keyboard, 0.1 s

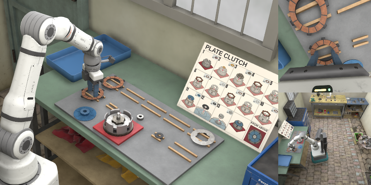R -150 1144 1577, 0 100 0, 52 0 -85, 43. Base. Camera 1176, 3 59 81, 100 -5 0

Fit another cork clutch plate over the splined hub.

> r7 z2
